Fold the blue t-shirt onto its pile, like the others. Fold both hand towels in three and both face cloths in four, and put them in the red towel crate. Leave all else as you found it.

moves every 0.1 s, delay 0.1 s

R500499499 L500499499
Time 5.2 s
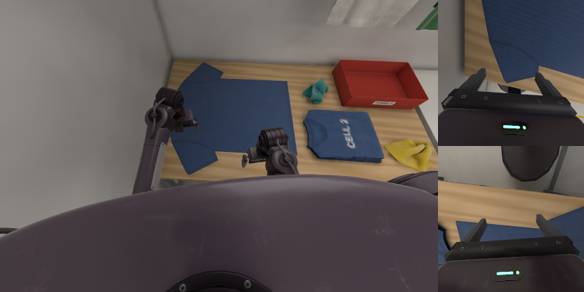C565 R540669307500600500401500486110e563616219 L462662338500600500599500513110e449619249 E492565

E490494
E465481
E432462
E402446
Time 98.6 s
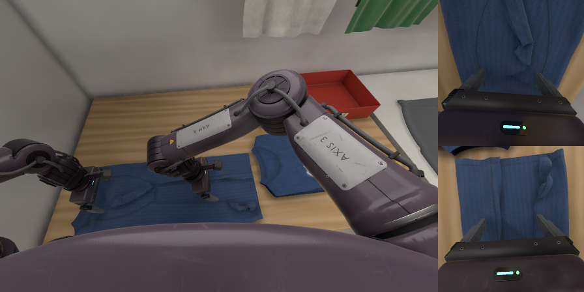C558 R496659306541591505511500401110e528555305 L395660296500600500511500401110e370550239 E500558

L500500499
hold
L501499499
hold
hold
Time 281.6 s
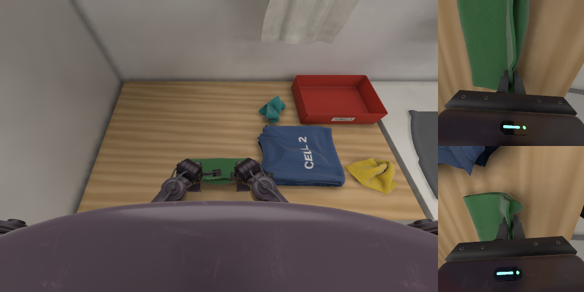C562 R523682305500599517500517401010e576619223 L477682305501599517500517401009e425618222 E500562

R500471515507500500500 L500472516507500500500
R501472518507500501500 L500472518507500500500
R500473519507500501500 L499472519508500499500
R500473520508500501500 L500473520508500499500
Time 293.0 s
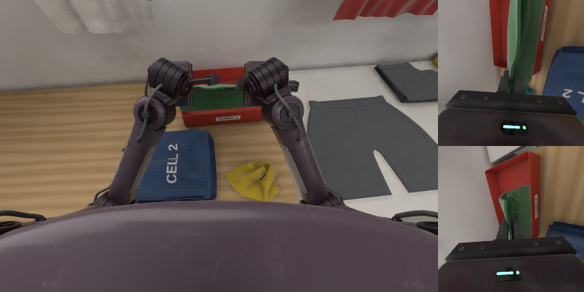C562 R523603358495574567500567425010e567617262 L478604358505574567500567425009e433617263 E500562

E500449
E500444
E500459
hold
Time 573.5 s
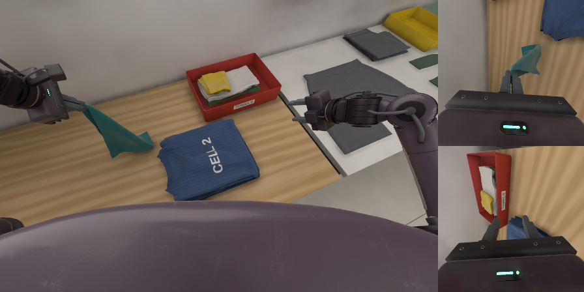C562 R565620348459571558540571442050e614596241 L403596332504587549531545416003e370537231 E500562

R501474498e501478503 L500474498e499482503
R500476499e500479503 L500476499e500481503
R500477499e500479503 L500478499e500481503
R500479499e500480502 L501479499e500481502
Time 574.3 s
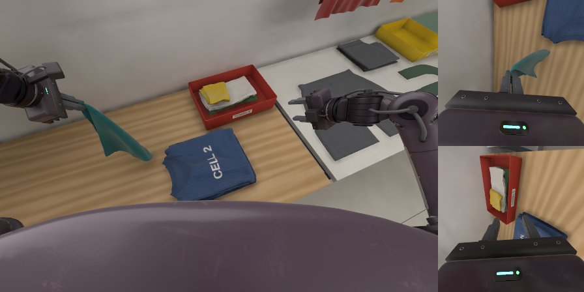C562 R565619348459571558540571442050e615596241 L403595333504587549531545416003e370538231 E500562

R500479499e500480502 L500479498e500481502
R500480499e500481502 L501480499e500481502
R501481499e499482501 L501482499e500483502
R501485499e498482499 L500485498e500482501
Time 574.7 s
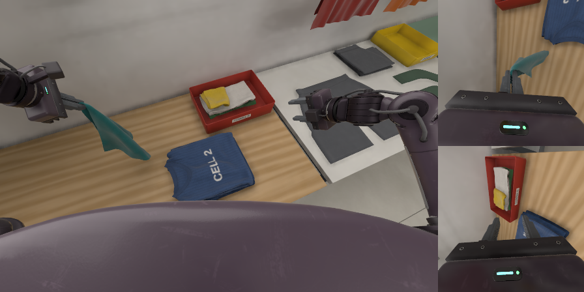C562 R565619348459571558540571442050e615595241 L403594333504587549531545416003e370537231 E500562

R500492499e498488499 L500491498e500487501
hold
hold
hold
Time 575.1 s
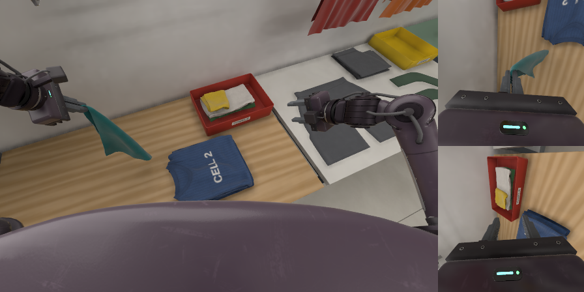C562 R565621348459571558540571442050e614595241 L403597332504587549531545416003e370536231 E500562

hold
hold
hold
hold
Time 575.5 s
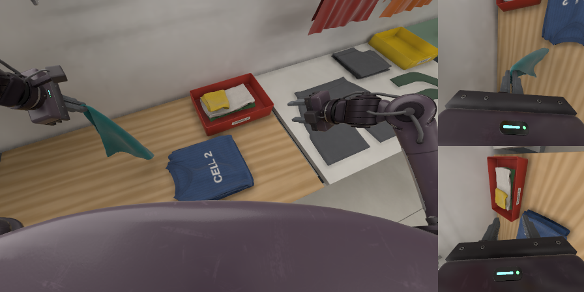C562 R565621348459571558540571442050e614595241 L403596332504587549531545416003e370537231 E500562

hold
hold
hold
hold
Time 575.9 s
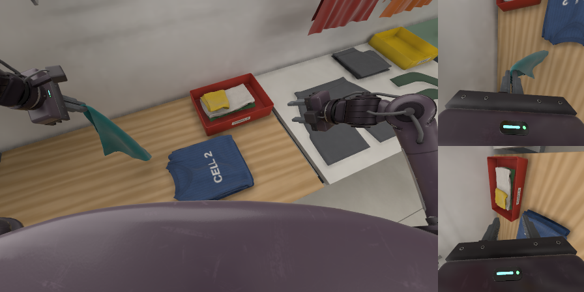C562 R565621348459571558540571442050e614595241 L403596332504587549531545416003e370536231 E500562

hold
hold
hold
hold
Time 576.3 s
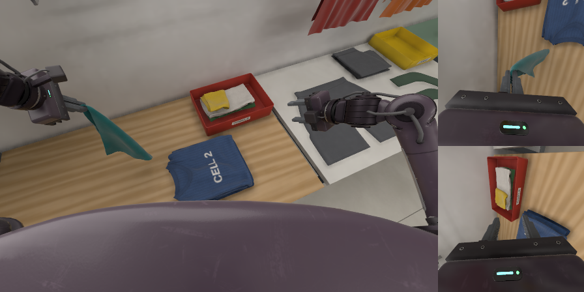C562 R565621348459571558540571442050e614595241 L403596332504587549531545416003e370536231 E500562

hold
hold
hold
hold
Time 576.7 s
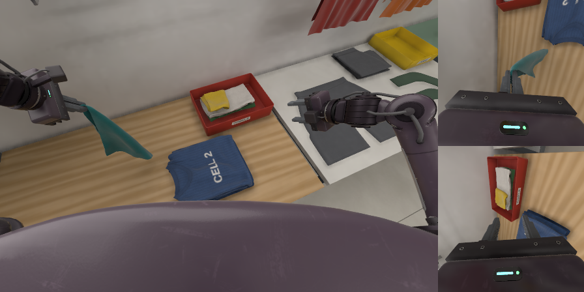C562 R565621348459571558540571442050e614595241 L403596332504587549531545416003e370536231 E500562

hold
hold
hold
hold
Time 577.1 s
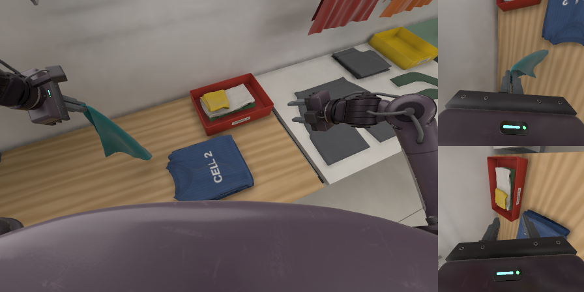C562 R565621348459571558540571442050e614595241 L403596332504587549531545416003e370536231 E500562

hold
hold
hold
hold
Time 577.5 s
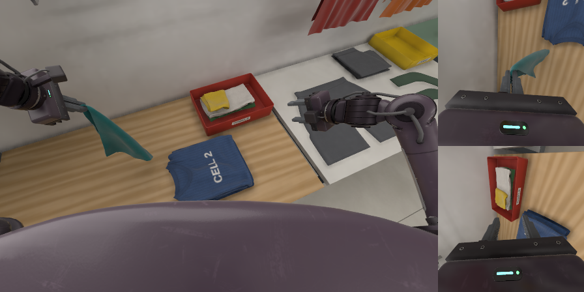C562 R565621348459571558540571442050e614595241 L403596332504587549531545416003e370536231 E500562

hold
hold
hold
hold
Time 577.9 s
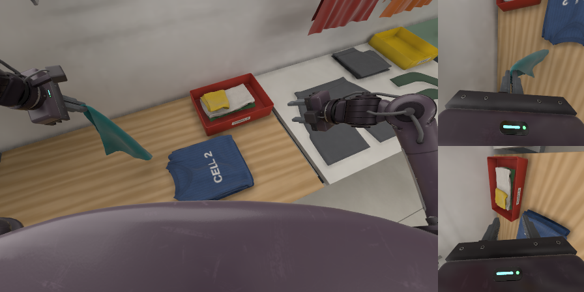C562 R565621348459571558540571442050e614595241 L403596332504587549531545416003e370536231 E500562

hold
hold
hold
hold
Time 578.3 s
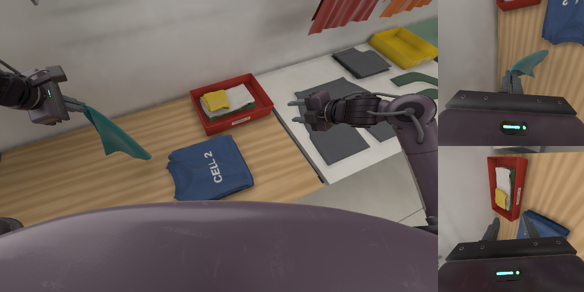C562 R565621348459571558540571442050e614595241 L403596332504587549531545416003e370536231 E500562

hold
hold
L501499499
L502499500
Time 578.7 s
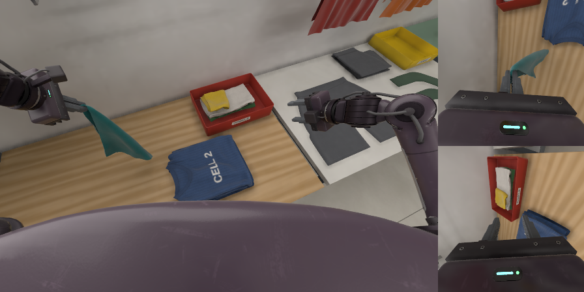C562 R565621348459571558540571442050e614595241 L403596332504587549531545416003e370536231 E500562

L503499501 B499501501
L504499501 B499502502
R500499498 L505499501501501501500 B498503503
L506500503 B498504504
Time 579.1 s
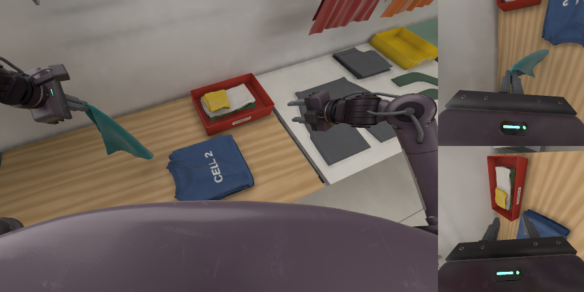C562 R565621348459571558540571442050e614595241 L404596333504587549531545416003e369538233 E500562

L507500504500501500500 B497505504
L509499505 B497505505
L511499506500501500500 B496506506
L512499507 B496507507
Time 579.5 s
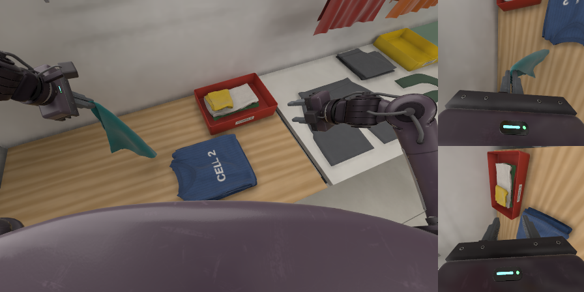C562 R565621348459571558540571442050e615595241 L408596336505587549530545416003e369542238 E500562

L513499507501502500500 B496507507
L514499508 B495508507
L516499509500502500500 B495509508
L518500509500502500500 B495509509
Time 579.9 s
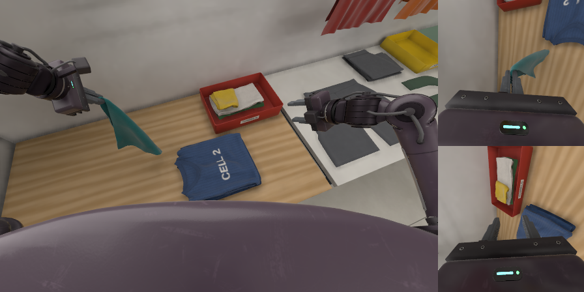C562 R565621348459571558540571442050e615595240 L414596340506587549528546415003e369548246 E500562

L518500510e505512526 B494510510
L520499511500502500500e506504526 B493511510
L520498510501503500500e507500524 B493511511
L521499510501502500500e508499525 B493511511
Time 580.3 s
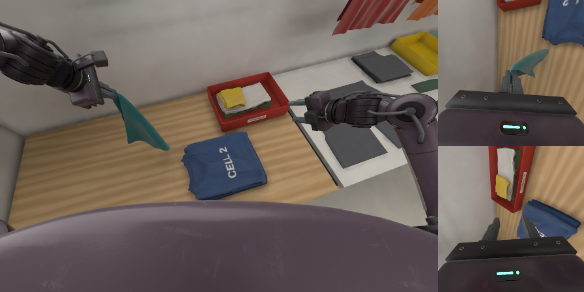C562 R565620348459571558540571442050e615595240 L423596345508587548525545414003e372553257 E500562

L523499511501502500500e510499527 B493512512
L524499512500503500500e510499526 B493512512
L524500512500503500500e511498525 B492513513
L525500512501503500500e512499525 B492513513
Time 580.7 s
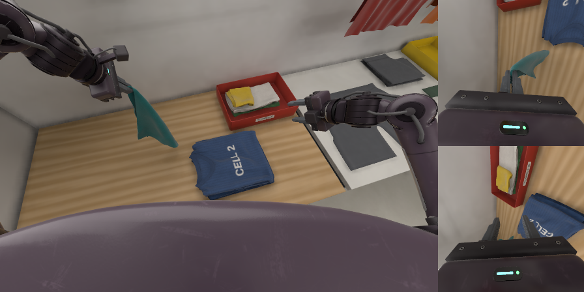C562 R565621348459571558540571442050e615595240 L433596351509587548522545414003e376553268 E500562

L525499511501503500500e514498525 B492513513
L526498512500502500500e517498528 B492514513
L527498512500503500500e518498527 B491514514
L527500512501503500500e517501524 B491514514
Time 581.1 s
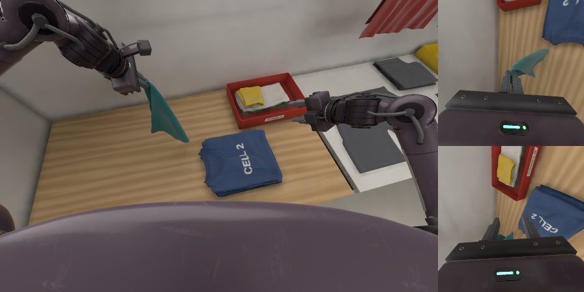C562 R565621348459571558540571442050e615595240 L445597357511587547518545413003e382552279 E500562

L528499512501503500500e519499524 B492514514
L528499511500503500500 B492515514
L528499512501503500500 B491515514
L528499511501503500500 B491514514
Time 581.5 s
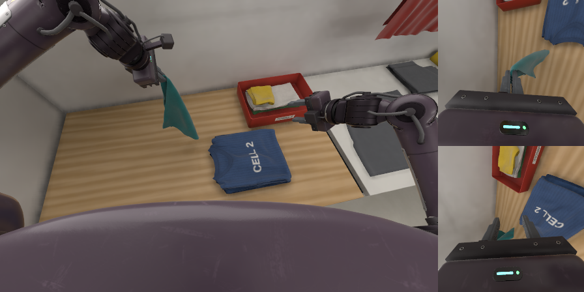C562 R565621348459571558540571442050e615595240 L457596362513587547514545412003e390551289 E500562

L528498510501503499500 B491514514
L529498510500503499500 B491514514
L529499509500503500500 B491515514
L528499509 B492514514
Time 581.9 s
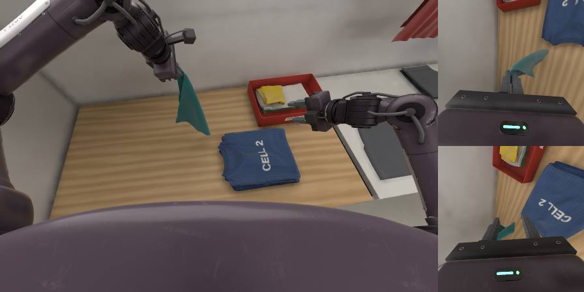C562 R565621348459571558540571442050e615595240 L470596368516587546511545411003e399551298 E500562

L527500509501502500500 B492514514
L527499509501503500500 B492514514
L527499508501503500500 B492514513
L526498507500503500500 B492513512
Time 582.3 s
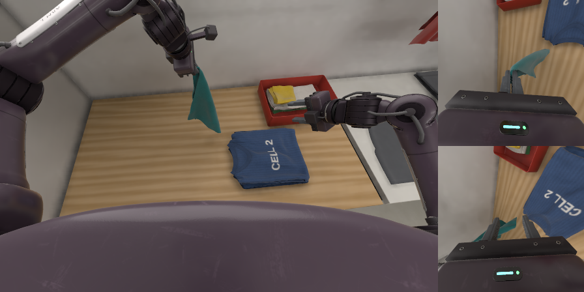C562 R565621348459571558540571442050e615595240 L483596372517587546507546411003e409550304 E500562

L525499507500503500500 B492512512
L524499506 B492512512
L524499505501502499500 B493512512
L523499505501503499500 B493512511
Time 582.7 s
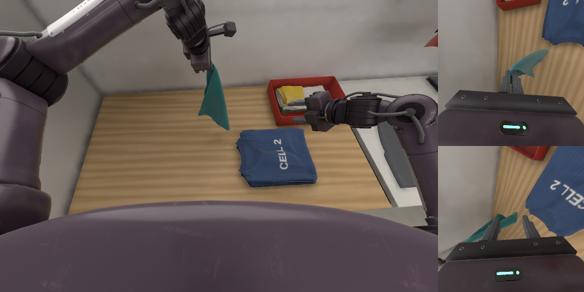C562 R565621347459571558540571442050e614595240 L494596376518587545504545411003e419549309 E500562

L520499506 B493511511
L519499505500502500500 B494510510
L519498503500502500500 B494509510
L519499503501502500500 B494509509
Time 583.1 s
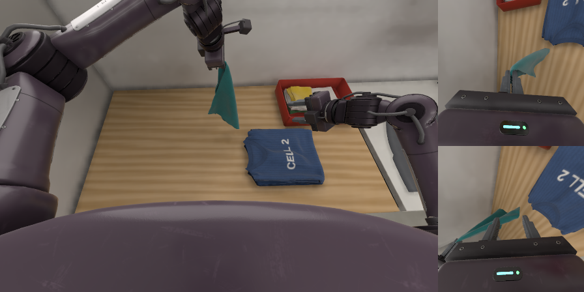C562 R565621348459571558540571442050e615595240 L504596379520587544501545411003e428548311 E500562

L517499503501502500500 B495509508
L515498502 B496508507
L513499502500501500500 B496507507
L512500502500502500500 B496506507
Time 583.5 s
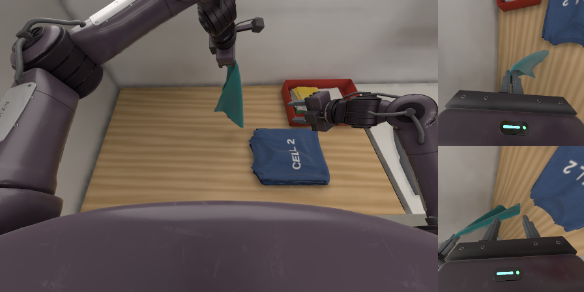C562 R565621347459571558540571442050e614595240 L512596380521587544499545411003e435547312 E500562

L511499501 B496506506
L509498500 B497505505
L507498500501501500500 B498504504
L506499500 B498504503
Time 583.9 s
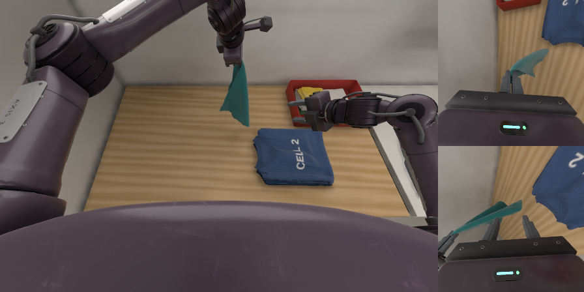C562 R565621347459571558540571442050e614595240 L517596381522587544497545411003e440546312 E500562

L504500501 B498503502
L502499500 B499502502
L501498498
L500499498
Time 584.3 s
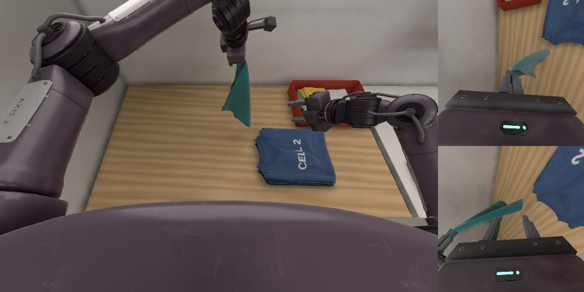C562 R565621347459571558540571442050e614595240 L519596382522587544497546411003e442546312 E500562

hold
hold
hold
hold
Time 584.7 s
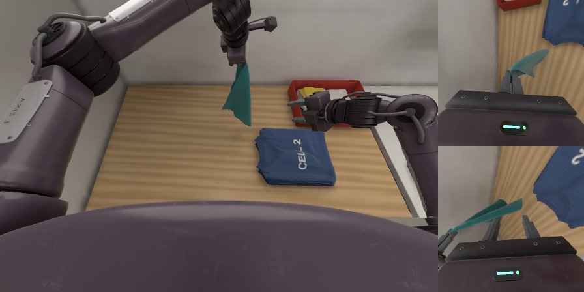C562 R565621347459571558540571442050e613595240 L519596382522587544497546411003e442546312 E500562

hold
hold
hold
hold
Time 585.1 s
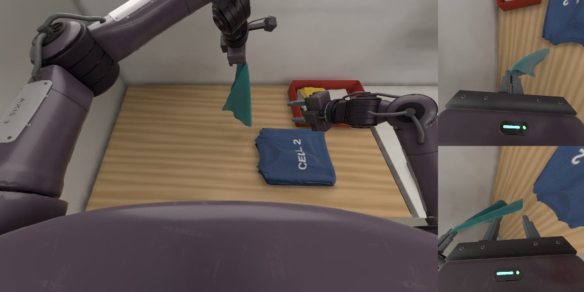C562 R565621347459571558540571442050e613595240 L519596382522587544497546411003e442546312 E500562

hold
hold
hold
hold
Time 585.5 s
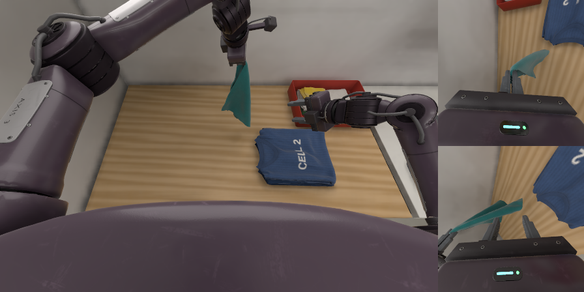C562 R565621347459571558540571442050e613595240 L519596382522587544497546411003e442546312 E500562

hold
hold
hold
hold
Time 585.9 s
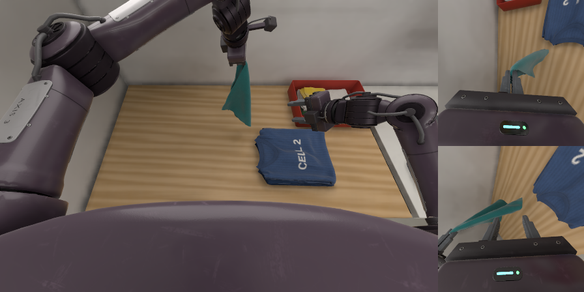C562 R565621347459571558540571442050e613595240 L519596382522587544497546411003e442546312 E500562

hold
hold
hold
hold
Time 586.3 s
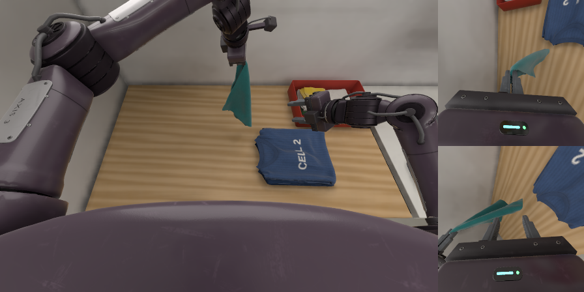C562 R565621347459571558540571442050e613595240 L519596382522587544497546411003e442546312 E500562

hold
hold
hold
hold
hold
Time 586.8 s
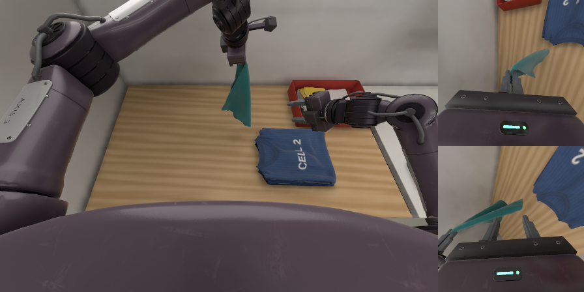C562 R565621347459571558540571442050e613595240 L519596382522587544497546411003e442546312 E500562

hold
hold
hold
hold
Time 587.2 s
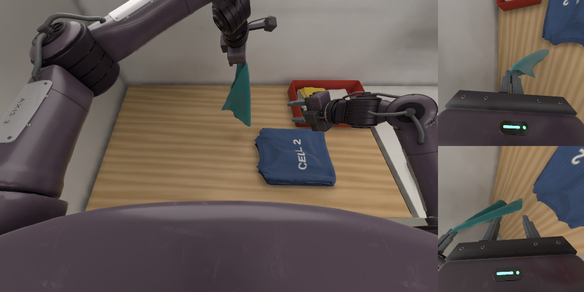C562 R565621347459571558540571442050e613595240 L519596382522587544497546411003e442546312 E500562

hold
hold
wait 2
R497499496498503502495 L496498497500497500500
R495500493495506505500 L493497496500494500500e501494500
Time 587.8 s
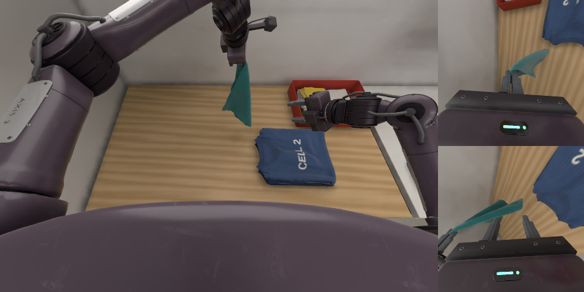C562 R565621347459571558540571441050e613595240 L519596382522587544497545411003e442546312 E500562

R493500491494507506500 L491497496500493500500e499492499
R492500490494507506500 L491497496500492499500e501494501
R492501491493508506500e503497502 L491497495500491499500e501495500
R491501491493508507500e507491502 L490497495500491500500e501493500
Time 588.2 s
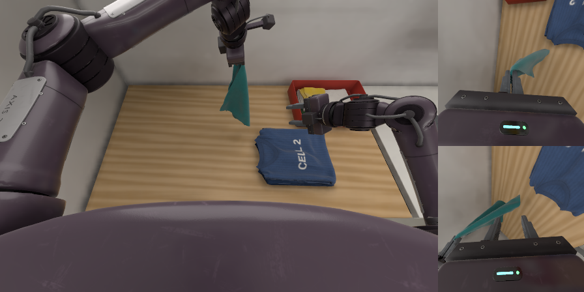C562 R562621344459572556526568431045e612596239 L516595381517587546508545411003e441543312 E500562

R490501491493508507500e504495502 L490497496500491500500e501490499
R489502490493509507500e499501504 L490497495499491500500e502489499
R487501491493509507500e501498504 L489497495499490500500e502488499
R486502491492509508500e504494505 L488497495500489499500e502488499
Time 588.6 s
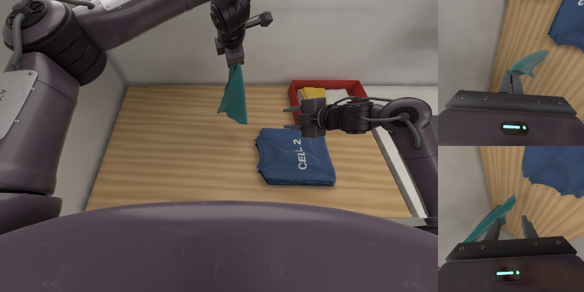C562 R558622341458574553509562422045e614594239 L512594379510588547520544413003e440539312 E500562

R486502492492509508500e502497506 L488497495500489499500e502487498
R485502492492509508500 L488497495499490500500e504487498
R484502492492510508500 L488497495499490500500e504488498
R483502492491510508500e498502508 L488497494499489500500e504488498
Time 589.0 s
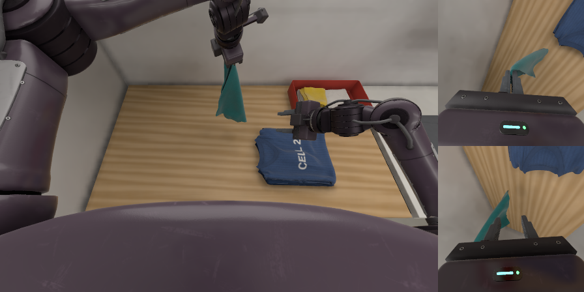C562 R552624338456575550490551415045e615594240 L507594378503588547534544417003e440534311 E500562

R482502493491510508500e502497510 L488497494499489500500e504488497
R482502494492510508500e498501510 L488497495500489499500e504487497
R482503495492510508500 L488498494500489499500e504488497
R481503496492510508500 L488497494499489500500e506489497
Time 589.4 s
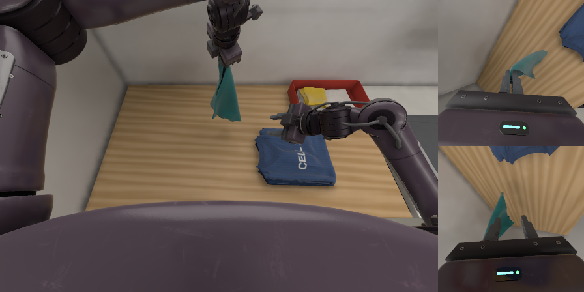C562 R544625335455576547470537412045e614594243 L502593376496588547548543423003e440528310 E500562

R480503496495511509500 L487497494499488500500e507489497
R480503497498512509500 L487497495500487499500e507490497
R478504497500512509500 L488497494499486499500e508490496
R476503497502512509500 L488497494499486499500e509490496
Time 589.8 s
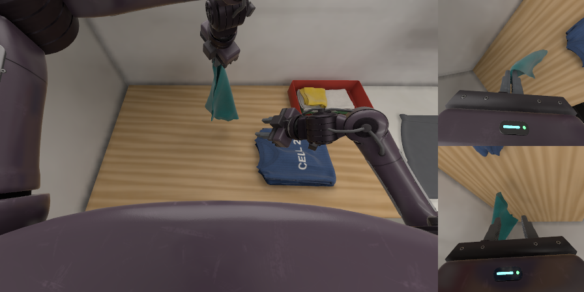C562 R536627335453572550451526417045e609599242 L498592374488589544562541433003e442522308 E500562

R476503497502512509500 L487497494500486499500e508490496
R475503498502512509500 L487498494499486499500e508491496
R474504498502512508500 L488498495499487498500e508491496
R473504498502512508500 L488498495499487499500e507493496
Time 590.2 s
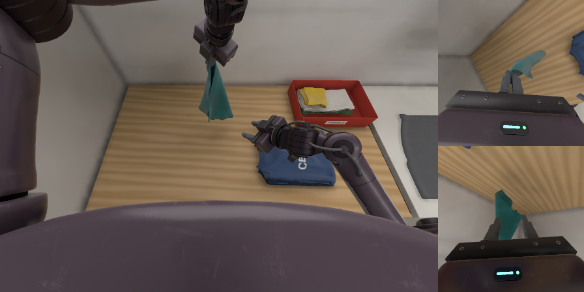C562 R525629334454565561433520428045e601607234 L492591373480590539575539448003e445518306 E500562

R473503498502511508500 L488498495499487499500e508494496
R474503498502511508500 L489498495500487499500e508493496
R474504498502511508500 L489497495500488499500e507493496
R474504499502511507500 L489497495500489499500e507493496
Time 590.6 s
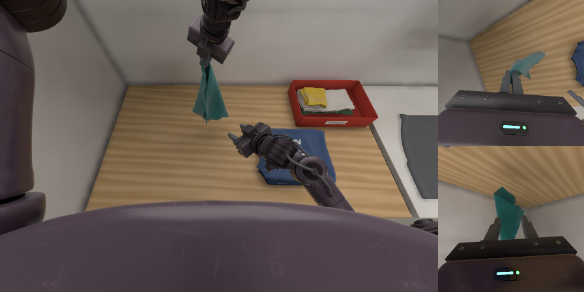C562 R514631334457558570420512441045e591613225 L488591371475590534585538463003e448514304 E500562

R474504499501510507500 L489498495499489499500e507494496
R475504499501510507500 L490498495499489499500e507494496
R476503499502509506500 L491499496500490499500e507495496
R479503499502508505500 L492499496500491499500e506496496
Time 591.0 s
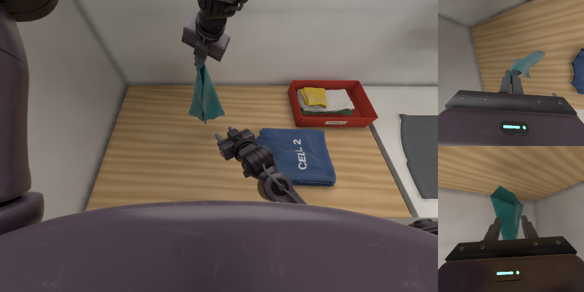C562 R503633334463552576411503454045e581617223 L484590370471591529590536477003e450510302 E500562

R488502498501505503500 L494498497e504498498
R496500498 L497498498500498500500
hold
hold
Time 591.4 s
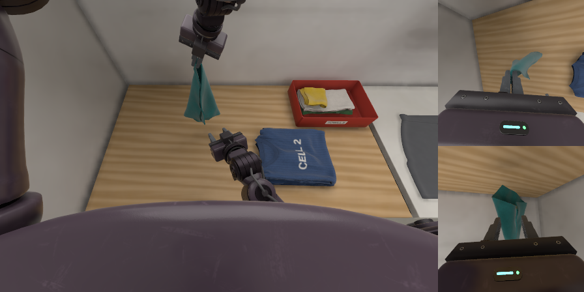C562 R498633334465550579409500460045e575619223 L482589369469591527592536483003e451508301 E500562

hold
hold
hold
R500500499 L498500499
